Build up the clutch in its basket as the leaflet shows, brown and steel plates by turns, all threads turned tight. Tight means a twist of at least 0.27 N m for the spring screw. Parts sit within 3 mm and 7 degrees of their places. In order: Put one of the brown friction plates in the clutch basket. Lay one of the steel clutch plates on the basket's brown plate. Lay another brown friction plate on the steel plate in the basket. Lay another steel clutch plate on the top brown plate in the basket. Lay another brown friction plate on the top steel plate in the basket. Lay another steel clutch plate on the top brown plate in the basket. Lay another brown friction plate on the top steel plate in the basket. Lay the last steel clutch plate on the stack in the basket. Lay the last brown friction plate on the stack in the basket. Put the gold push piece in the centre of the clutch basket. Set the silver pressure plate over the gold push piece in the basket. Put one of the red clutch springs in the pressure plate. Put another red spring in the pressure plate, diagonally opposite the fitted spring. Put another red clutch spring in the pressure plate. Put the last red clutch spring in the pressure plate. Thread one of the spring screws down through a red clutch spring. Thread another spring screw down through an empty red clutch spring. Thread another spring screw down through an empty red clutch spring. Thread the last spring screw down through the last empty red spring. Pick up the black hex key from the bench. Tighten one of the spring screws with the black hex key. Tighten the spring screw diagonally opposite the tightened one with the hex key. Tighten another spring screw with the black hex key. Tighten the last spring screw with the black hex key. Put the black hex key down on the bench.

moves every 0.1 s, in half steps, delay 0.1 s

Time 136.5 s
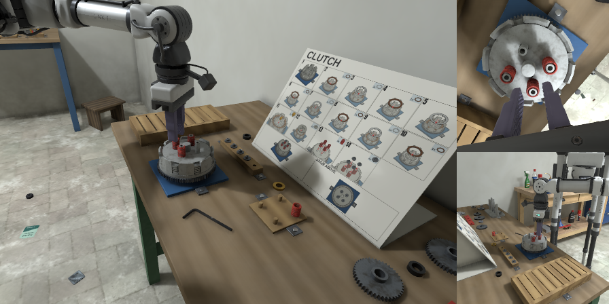C531 R474574386501600501473501404026e387513410

R587506451e608500510
R595518445e617506506
R599524443e618508499
R599524443e616510491
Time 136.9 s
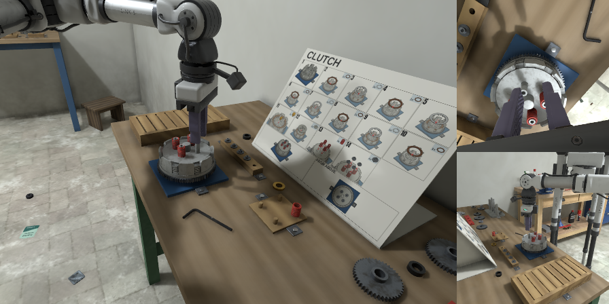C531 R491575377501600500473500404026e410513412

R597526444e616512482
R597526444e615518475
R597528444e610518469
R597528444e608516461
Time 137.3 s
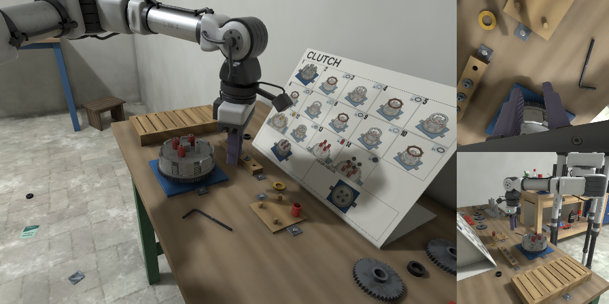C531 R511580365500600500473500404026e433516407

R597532444e603520455
R598530446e600520449
R587530451
R568524461500500500500
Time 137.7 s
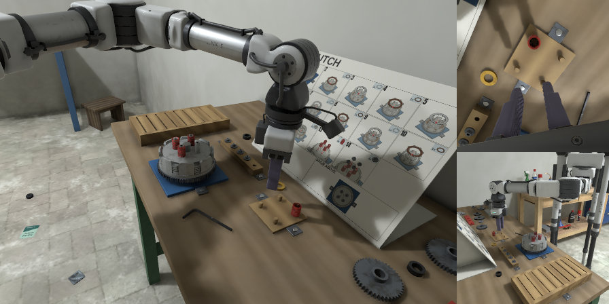C531 R530586354500600500473500404026e453520397

R541518475
R520508490
hold
hold
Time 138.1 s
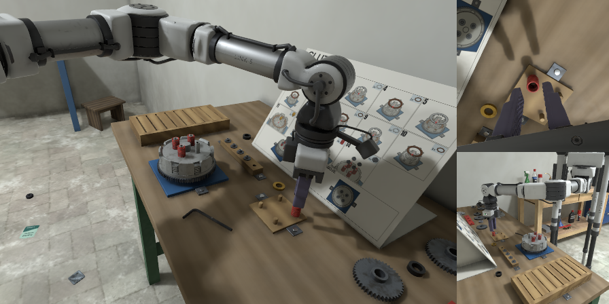C531 R538589349500600500473500404026e458522394

hold
R500506500
R500512500
R500522500
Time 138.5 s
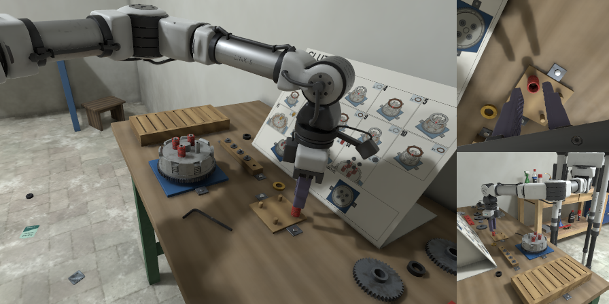C531 R538590349500600500473500404026e458523394

R500528500
R497526499
R498520501
R498510501
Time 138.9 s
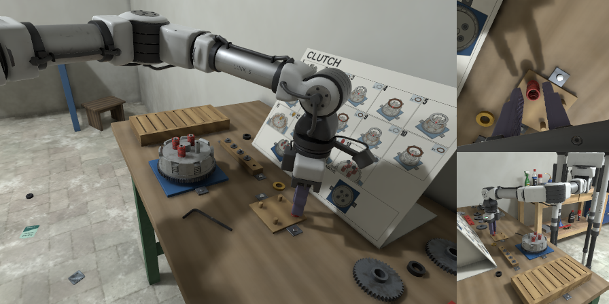C531 R538595349500600500473500404026e458526394

R500504500
Re502490499
hold
hold
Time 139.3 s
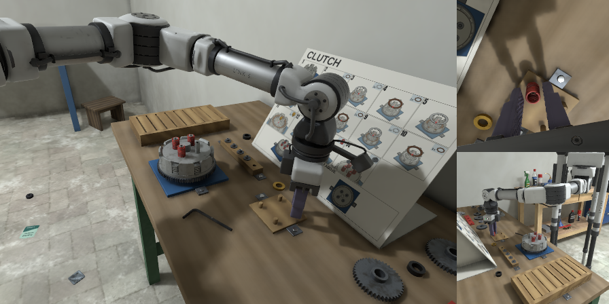C531 R537596349500600500473500404026e458525394

hold
R500500500500500500474
hold
hold
hold
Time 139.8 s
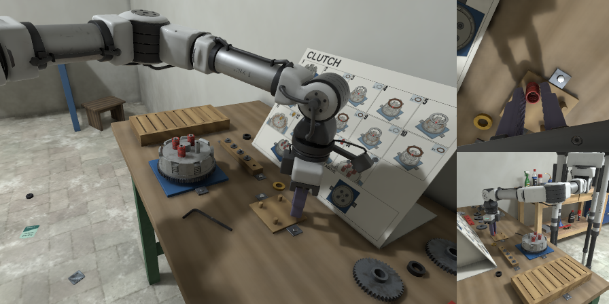C531 R537596349500600500473500404017e458525394

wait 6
R500494500
R500484500
R492466506
R477448516
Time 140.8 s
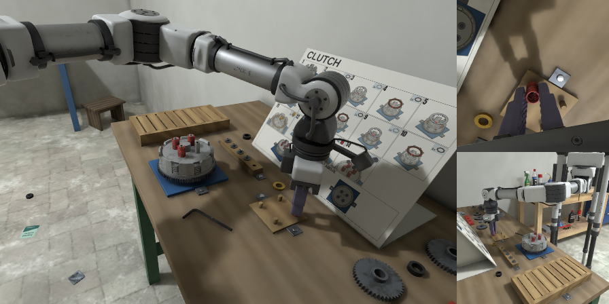C531 R537594349500600500473500404017e458524394

R453442531
R430448544e427470546
R416456556e413470549
R411460559e405472546
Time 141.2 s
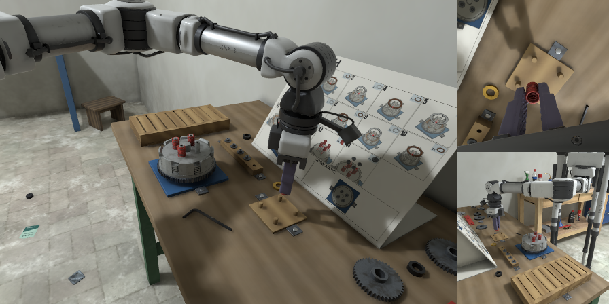C531 R527583356501600500473501404017e445518402

R410468557e404482540
R411468559e399482535
R409472559e392480530
R407474560
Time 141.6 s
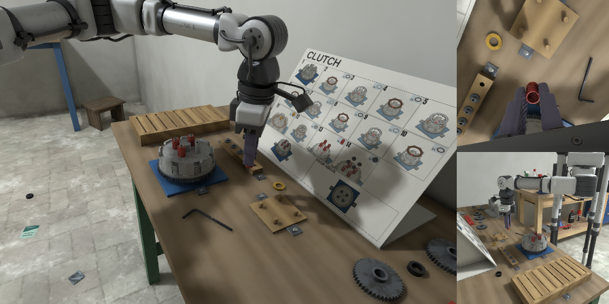C531 R509576368501600500473500404017e424514409

R407478560
R409484559
R422494550e406498505
R444504535e433498500
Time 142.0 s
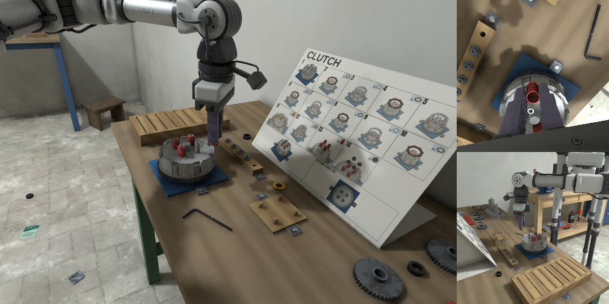C531 R491572380501600500473500404017e403513412

R470508520
R488508508
R499504503
hold
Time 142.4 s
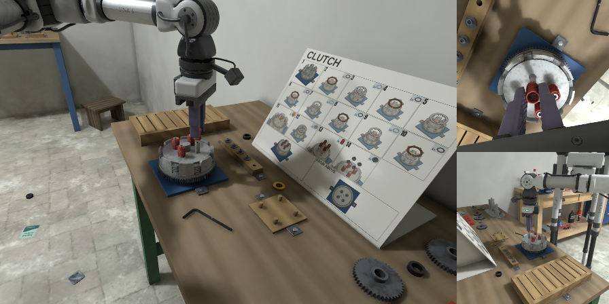C531 R485573384500600500473500404017e398513412

hold
hold
R500502500
R500506500499500498500
R500508500
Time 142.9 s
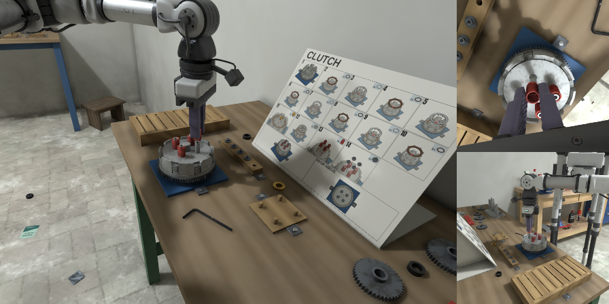C531 R486574384500600500473500404017e398514412

R500508500
R500508500
R500510500
R500510500
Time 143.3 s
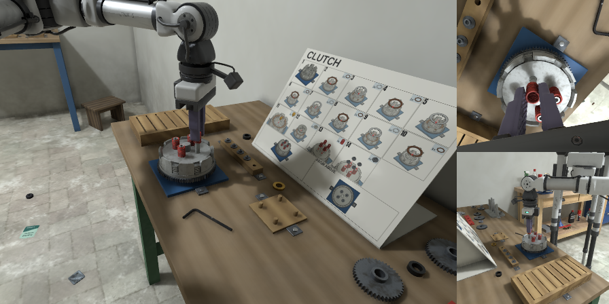C531 R486576384501600500473500404017e398515412

R500510500
R500512500
R500512500
R500512500
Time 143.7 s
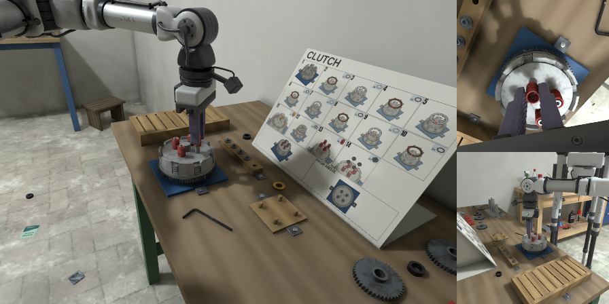C531 R486578384501600500473500404017e398516412

R500510500
R500512500
R500512500
R500512500
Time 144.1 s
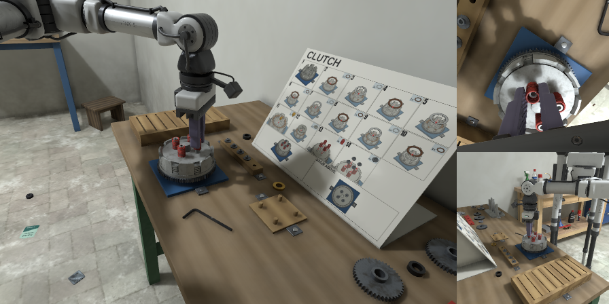C531 R486580384501600500473500404017e398518412

R500508500
R500506500
hold
hold
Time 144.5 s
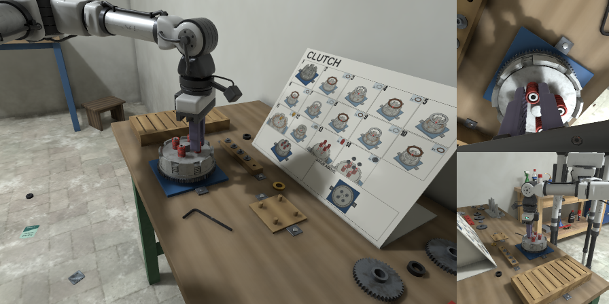C531 R486582384501600500473500404017e398518412

hold
R500500500500500500510
hold
hold
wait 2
